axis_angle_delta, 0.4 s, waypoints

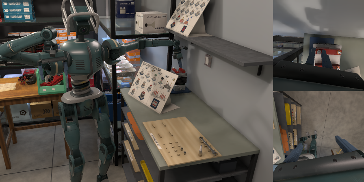R 359 -298 418, 0 0 -100, 0 -100 0, 110. L 115 852 204, 14 24 -96, 87 -49 1, 21. Base. Camera 1558 -643 842, -75 53 -40, 58 82 1

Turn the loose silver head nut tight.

right position: 0.0 0.0 0.0
left position: 0.2 0.0 0.0; rotation: -0.01 0.00 1.00 52.0
base: 0.0 0.0 0.0
